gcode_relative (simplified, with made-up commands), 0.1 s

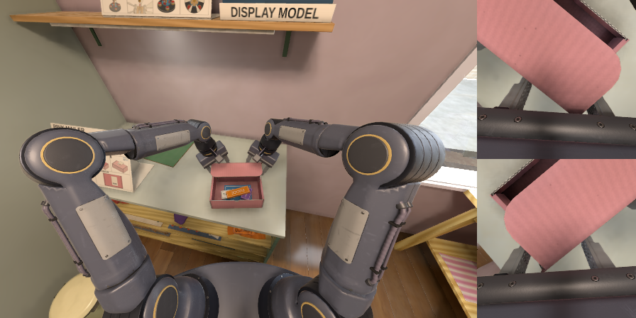R 511 -74 172, 9 25 -96, 48 83 27, 70. L 508 79 171, 11 -25 -96, -51 82 -27, 70. Base. Head 0 46. Camera 53 0 698, 70 0 -72, 0 -100 0

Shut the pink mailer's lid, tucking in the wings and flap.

T1 G91 G1 X-7.3 Y-1.2 Z-9.5 A0.0 B-2.1 C-0.3 S69.8
T2 G91 G1 X-7.2 Y0.1 Z-9.4 A0.0 B-2.0 C0.3 S69.6
